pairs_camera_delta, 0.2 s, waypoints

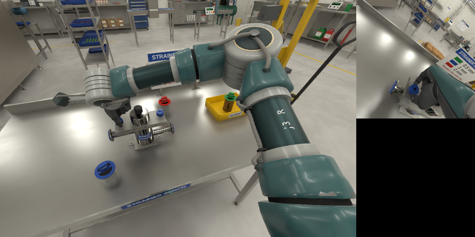R -220 8 540, -1 74 68, -27 -65 71, 10, tips 10 29 124, 15 65 125, 6 44 69, -10 40 61, -21 40 55. Base. Camera 515, 0 -74 -68

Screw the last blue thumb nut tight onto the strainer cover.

position x=+0 y=-1 z=+0 rotation rx=+0.3 ry=+30.7 rz=+27.6 grip=-10 thumb thumb_x=+13 thumb_y=+35 thumb_z=-16 index index_x=+7 index_y=-35 index_z=-17 middle middle_x=+0 middle_y=+1 middle_z=-5 ring ring_x=+0 ring_y=+1 ring_z=-5 little little_x=+0 little_y=+1 little_z=-3 | base forward=+0 left=+0 turn_left=-0.1
